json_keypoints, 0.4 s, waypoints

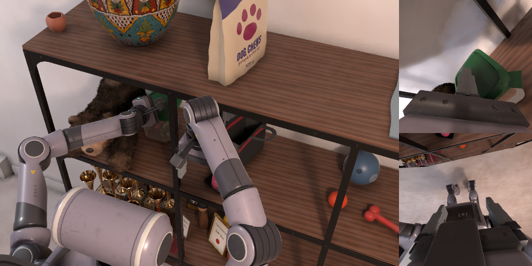R 327 -96 312, 0 0 -100, 0 -100 0, 94. L 728 245 148, 96 0 -27, -25 -42 -88, 0. Camera -365 -414 1151, 67 31 -67, 42 -91 -1
{"right": {"points": [326.8, -96.7, 431.8, 327.1, -39.3, 312.0, 327.0, -153.3, 311.6]}, "left": {"points": [612.0, 245.5, 180.9, 725.0, 241.1, 139.7, 730.0, 249.5, 157.2]}}

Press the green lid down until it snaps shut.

{"right": {"points": [327.6, -96.4, 431.6, 327.8, -39.0, 311.8, 327.8, -153.0, 311.5]}, "left": {"points": [562.9, 247.3, 216.3, 671.1, 233.0, 158.1, 685.9, 258.4, 210.4]}}
